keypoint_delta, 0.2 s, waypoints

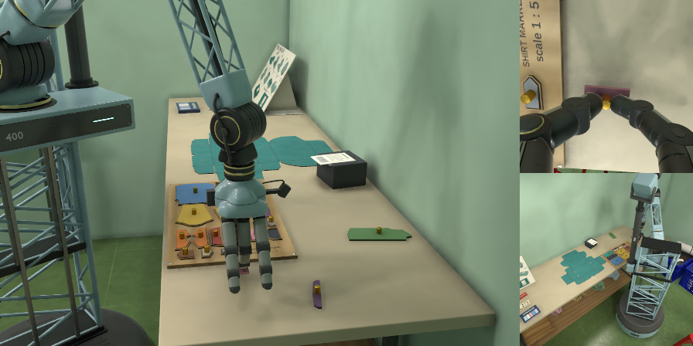R -39 539 930, 0 100 0, 20 0 -98, 7, tips 0 -16 175, 30 112 166, 0 14 177, -30 111 168. Base. Camera 582, 0 36 93, 100 0 0

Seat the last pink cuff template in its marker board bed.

R538483592500501493497501506t500508497i500487508m500486495r500495503 B500500500
